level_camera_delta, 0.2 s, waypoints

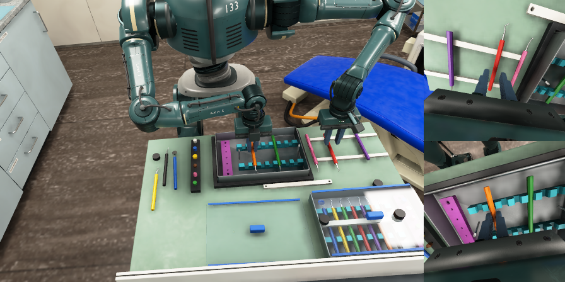R 72 762 684, 0 100 1, 100 0 4, 9. L 328 750 686, 0 100 0, -100 0 -3, 24. Base. Camera 1647, -6 72 69, 100 8 0

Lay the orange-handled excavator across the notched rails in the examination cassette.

R500508500500500500491 L500515500500500500500 B500500500
